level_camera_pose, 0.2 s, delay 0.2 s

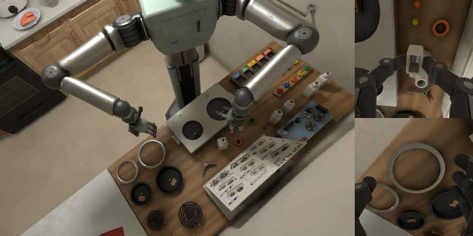R -317 1021 370, 1 100 0, 100 -1 -3, 99, tips 0 -59 145, 23 57 147, 0 57 147, -23 57 147. L 156 1028 391, -2 100 5, 59 5 -80, 16, tips 0 18 145, 23 -104 128, 0 -15 147, -23 -104 128. Base. Camera 1204, -12 91 40, 99 13 0
R421755342501600500600499497099t500500500i500500500m500500500r500500500 L539757348498600505559505420016t500500500i500500500m500500500r500500500 B500500500

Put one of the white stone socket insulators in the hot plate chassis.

L510756348497600504560505421001t500495498i500499499m500509497r500499499
